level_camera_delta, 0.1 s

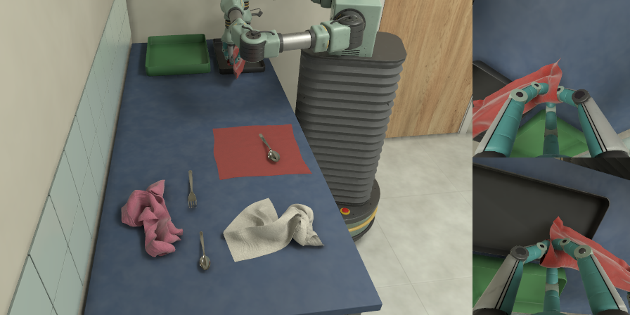R 26 756 1917, -1 100 0, -18 0 -98, 1, tips 0 -8 147, 10 3 147, -5 5 148. L -16 756 1677, 0 100 0, -18 0 -98, 3, tips 0 5 146, 8 -7 147, -10 -7 147. Base. Camera 874, 0 61 80, 100 0 0

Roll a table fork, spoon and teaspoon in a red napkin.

R499500500500500500554t500535472i458478457m542474451 L499500500500500500548t500467472i460526456m541524459 B501498495
